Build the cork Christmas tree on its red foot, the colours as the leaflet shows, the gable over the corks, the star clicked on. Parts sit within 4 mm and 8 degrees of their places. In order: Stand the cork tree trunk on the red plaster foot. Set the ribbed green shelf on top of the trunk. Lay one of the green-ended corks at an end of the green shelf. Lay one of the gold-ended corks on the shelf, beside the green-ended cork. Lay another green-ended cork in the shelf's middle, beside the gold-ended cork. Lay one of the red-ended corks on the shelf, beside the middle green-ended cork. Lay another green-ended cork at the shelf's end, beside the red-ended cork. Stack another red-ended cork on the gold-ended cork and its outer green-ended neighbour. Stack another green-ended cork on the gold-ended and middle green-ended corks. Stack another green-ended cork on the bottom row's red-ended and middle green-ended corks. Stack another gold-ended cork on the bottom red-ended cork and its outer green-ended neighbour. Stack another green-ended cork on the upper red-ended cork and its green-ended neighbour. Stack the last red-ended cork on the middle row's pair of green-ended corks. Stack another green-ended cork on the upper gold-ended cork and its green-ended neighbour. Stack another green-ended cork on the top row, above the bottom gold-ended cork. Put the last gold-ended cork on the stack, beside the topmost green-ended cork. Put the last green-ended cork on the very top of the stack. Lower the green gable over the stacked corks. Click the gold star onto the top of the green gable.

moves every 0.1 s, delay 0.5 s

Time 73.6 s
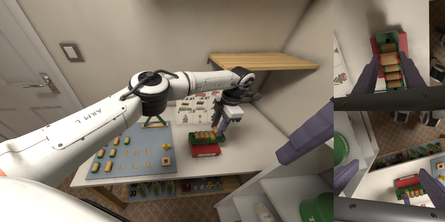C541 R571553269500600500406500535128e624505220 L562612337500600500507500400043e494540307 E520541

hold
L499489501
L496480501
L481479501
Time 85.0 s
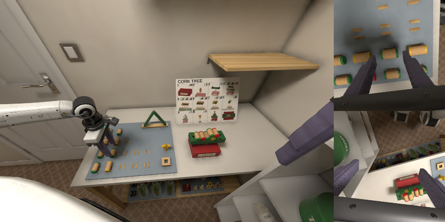C541 R571553269500600500406500535128e624505220 L433632326500600500507500400057e375543282 E520541

L500521500
L500512500
L500504500
hold
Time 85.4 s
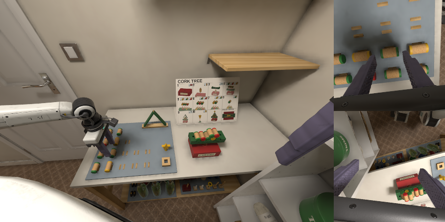C541 R571553269500600500406500535128e624505220 L432634326500600501507501400057e375544282 E520541

L500500500500500500474
hold
hold
hold
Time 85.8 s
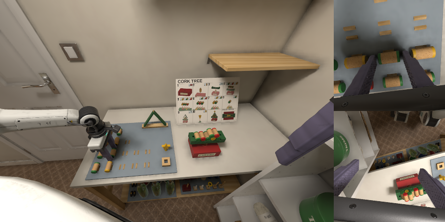C541 R571553269500600500406500535128e624505220 L432642326500600500508500400057e377545285 E520541

hold
hold
hold
hold
L501490500
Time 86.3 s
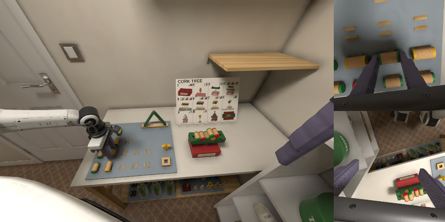C541 R571553269500600500406500535128e624505220 L432642326500600500508500400043e377545285 E520541

L505479500
L517470501
Re500500500 L530467503e511492519
L541471504
L548478505
L552484504
L554486504e538488539
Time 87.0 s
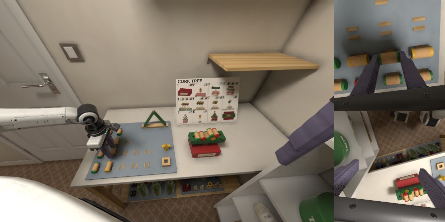C541 R571553269500600500406500535128e624505220 L433638326500600501507501400043e376544284 E520541

L554488505
L554489505
L554490504
L554491505
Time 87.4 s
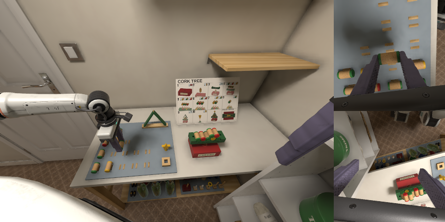C541 R571553269500600500406500535128e624505220 L449626328499600500508501400043e384540296 E520541

L554491505
L554490505
L554490505e550493513
L554490505
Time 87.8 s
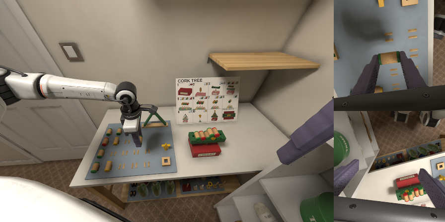C541 R571552269500600500406500535128e624504220 L473619330499600500508500400043e403535312 E520541

L554490505
L554491505
L555490505
L554491505
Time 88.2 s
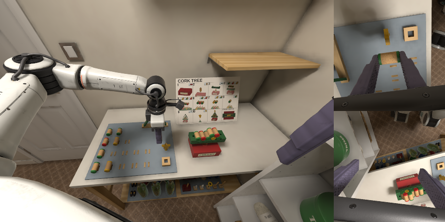C541 R571553269500600500406500535128e624504220 L497615332499600500508500400043e424533322 E520541

L552493505
L547495504
L536499504
L523502503
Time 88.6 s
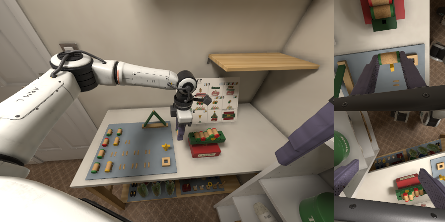C541 R571554269500600500406500535128e624505220 L521612334499600500508500400043e448533324 E520541

L511503503
hold
hold
hold
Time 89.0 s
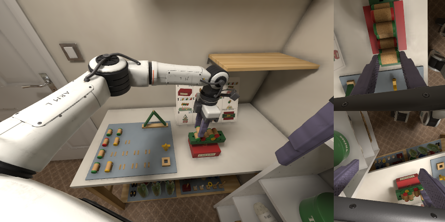C541 R571553269500600500406500535128e624505220 L545608335499600499508499400043e474534318 E520541

L499504500
L499509499
L499512500499500500500
L500510500499500500511
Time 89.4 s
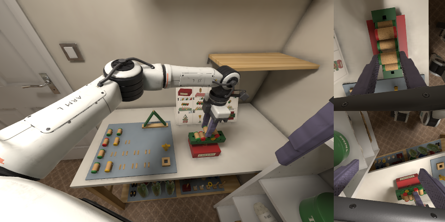C541 R571553269500600500406500535128e624505220 L550609336500600500508500400043e477535317 E520541

L500506500
L500502500
hold
hold
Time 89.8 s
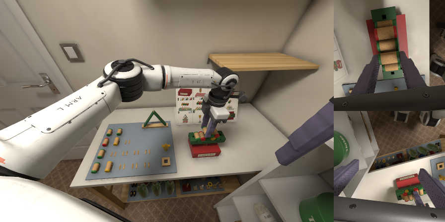C541 R571553269500600500406500535128e624505220 L549611336500600500508500400043e477536317 E520541

hold
hold
hold
L500490500
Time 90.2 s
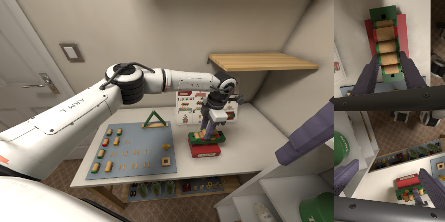C541 R571553269500600500406500535128e624505220 L549614336500600500508500400053e477538317 E520541

L496480500
L480478501
L463483503500500500503
L451493504
L446503503e446492510
L445509503e447498507
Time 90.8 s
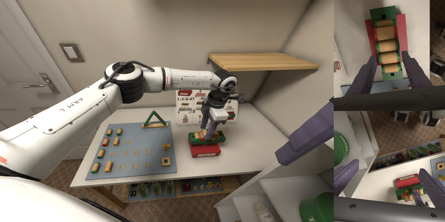C541 R571553269500600500406500535128e624505220 L549611336500600499507500400054e477537317 E520541

L446511503e447501503
L446513503
L446513503
L446513503
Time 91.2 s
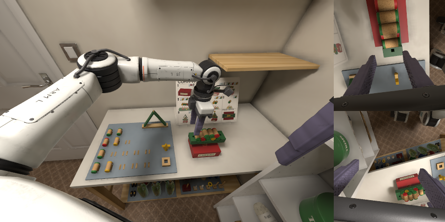C541 R571553269500600500406500535128e624505220 L533606337500600500508500400057e462532322 E520541

L446513503
L446513503
L446513503
L446513503
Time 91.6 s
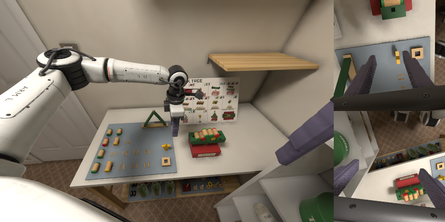C541 R571553269500600500406500535128e624505220 L509611339500600500508500400057e439531324 E520541

L447513503
L447513503e463504476
L447513504
L447513503
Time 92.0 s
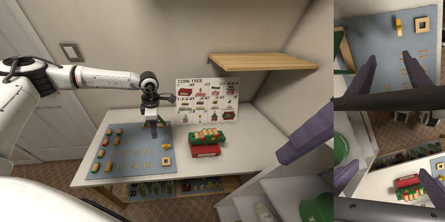C541 R571553269500600500406500535128e624505220 L485616340500600500507500400057e417534319 E520541

L447514503
L449515503
L454515503
L466514502
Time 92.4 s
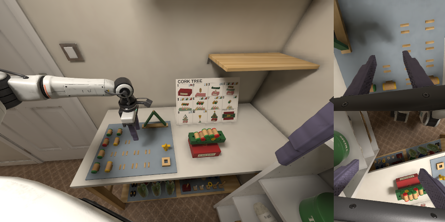C541 R571554269500600500406500535128e624505220 L462622342500600500507500400057e398538309 E520541

L479511502
L490507501
hold
hold
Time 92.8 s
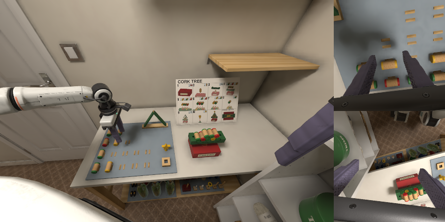C541 R571554269500600500406500535128e624505220 L439629343500600499507499400057e385541297 E520541

hold
hold
L500510500501500500500
L500520500
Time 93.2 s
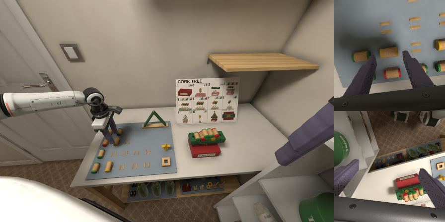C541 R571554269500600500406500535128e624505220 L431633343500600499507499400057e381543292 E520541

L500523500
L500521500
L500513500
hold
hold
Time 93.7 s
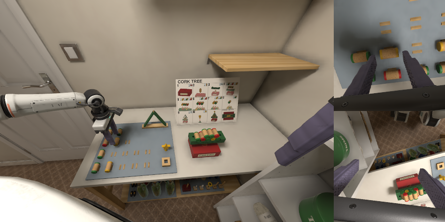C541 R571554269500600500406500535128e624505220 L431636344500600500508500400057e382543292 E520541

L500499500500501500474
hold
hold
hold
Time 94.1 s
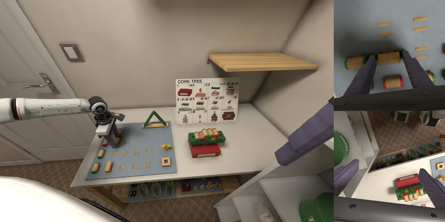C541 R571554269500600500406500535128e624505220 L431643344500600500508500400057e383545294 E520541

hold
hold
L502492500
L507483500
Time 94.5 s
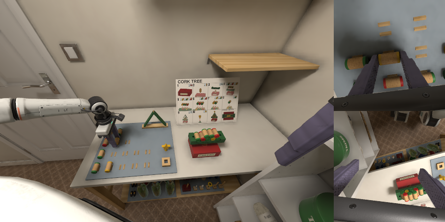C541 R571554269500600500406500535128e624505220 L431643344500600500507500400044e383545294 E520541

L521478499
Re499500500 L535478497e512492515
L545480497500500500500e519491522
L548482497e522493524
L550485496e527495526
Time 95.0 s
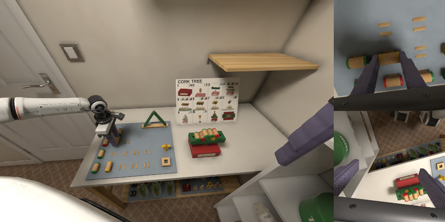C541 R571554269500600500406500535128e624505220 L432639344500600500507500400043e383544294 E520541

L551486496e530493526
L551487497e532494525
L551487497e534492523
L550488496
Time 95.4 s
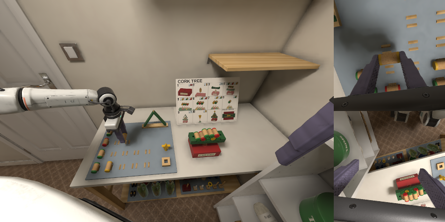C541 R571553269500600500406500535128e624505220 L448630343500600501507501400043e387541300 E520541

L550487497
L551487496
L550488496
L550487497
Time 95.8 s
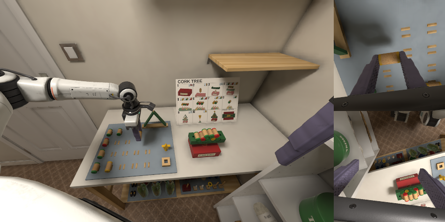C541 R571554269500600500406500535128e624505220 L473624341500600500507500400043e405538314 E520541

L551487497
L551487496
L550488496e548494503
L550488497e546492499
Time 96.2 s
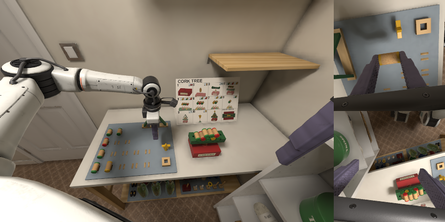C541 R571553269500600500406500535128e624505220 L495618339499600500507500400043e423535321 E520541

L550489497
L549490497
L544493497
L533497498
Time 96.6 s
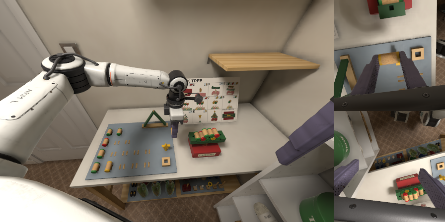C541 R571553269500600500406500535128e624505220 L514613337499600500507500400043e439534324 E520541

L521501499
L510502500
hold
hold
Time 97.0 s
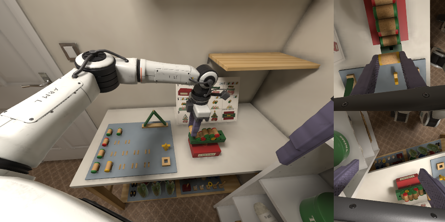C541 R571553269500600500406500535128e624504220 L538608336499600500507500400043e465532321 E520541

L500500500
L500501500
L500505500
L501510500
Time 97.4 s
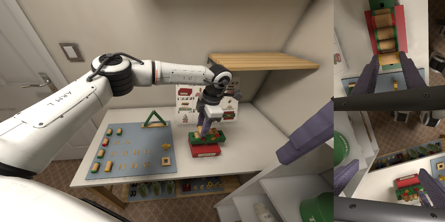C541 R571553269500600500406500535128e624504220 L544608335500600500507500400043e471533320 E520541

L501512500
L500510500500499500511
L500506500
hold
hold
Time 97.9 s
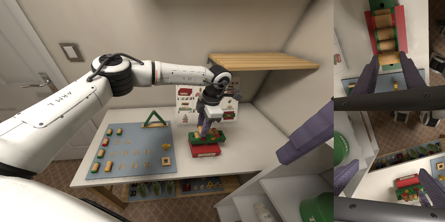C541 R571553269500600500406500535128e624504220 L544609335500600500507500400043e470534320 E520541

hold
hold
hold
hold
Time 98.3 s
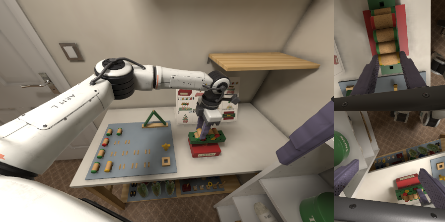C541 R571553269500600500406500535128e624504220 L544613335500600500508500400043e471536320 E520541

L500490500
L496480500
L481479504
L464484509500500500503
L453493511
L449502511
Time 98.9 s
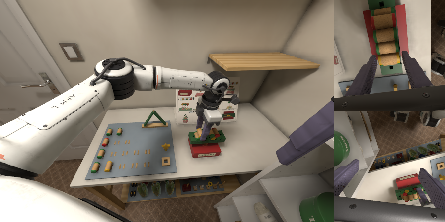C541 R571553269500600500406500535128e624504220 L544613335500600500508500400054e471536320 E520541

L448509511
L448511511499500501500
L447512511
L448513512e457503495
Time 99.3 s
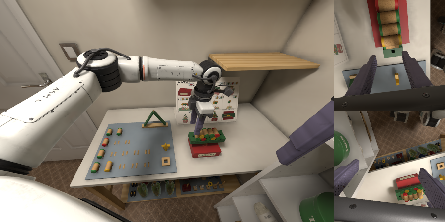C541 R571553269500600500406500535128e624505220 L533605338500600501508501400054e462531322 E520541

L448513512
L449513511
L448513511
L448513512
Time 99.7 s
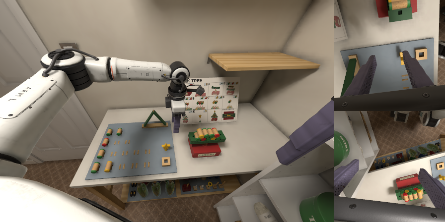C541 R571553269500600500406500535128e624505220 L510609343501600500508500400057e440532324 E520541

L448513512
L449513511
L449513511
L448513512e472503481
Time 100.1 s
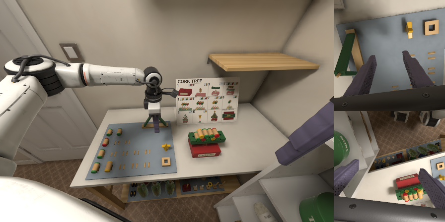C541 R571553269500600500406500535128e624505220 L485615349500600500507500400057e417535319 E520541

L448513512e476502482
L450513511
L452515510
L456515510
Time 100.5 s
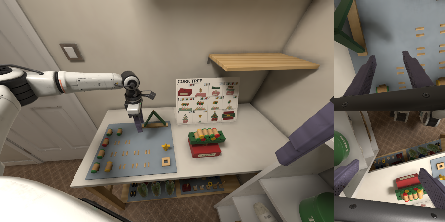C541 R571553269500600500406500535128e624505220 L465620353500600500507500400057e405538314 E520541

L467514507
L480511505
L491506502
hold
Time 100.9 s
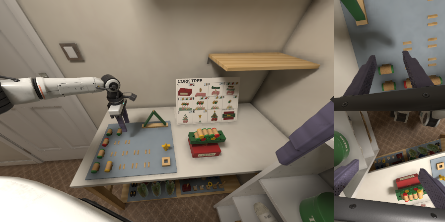C541 R571553269500600500406500535128e624505220 L440627359500600500507500400057e392541304 E520541

L500500500
hold
L500502500
L500511500
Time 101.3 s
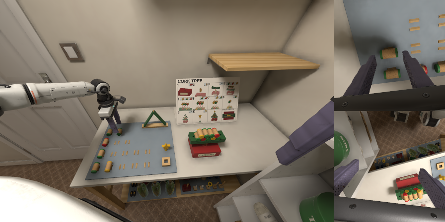C541 R571553269500600500406500535128e624505220 L430632361500600500507500400057e390542302 E520541

L500520500
L500524500
L500521501
L500512500
L500504500
